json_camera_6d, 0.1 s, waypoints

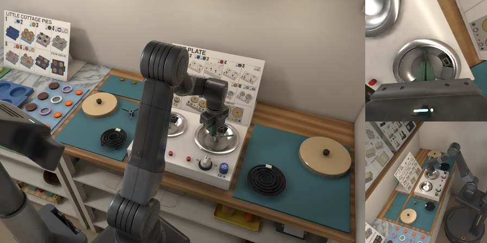R 124 44 1280, 1 70 71, 78 -45 43, 1. Base. Camera 1019, -1 -71 -71
{"arm": {"position": [0.124, 0.044, 1.280], "rotation": [-0.623, -0.551, 0.555, 0.782, -0.446, 0.435], "gripper": 0.001}, "base": [0.000, 0.000, 0.000]}

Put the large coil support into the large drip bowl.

{"arm": {"position": [0.124, 0.046, 1.281], "rotation": [-0.623, -0.552, 0.555, 0.782, -0.448, 0.433], "gripper": 0.000}, "base": [0.001, -0.001, 0.000]}
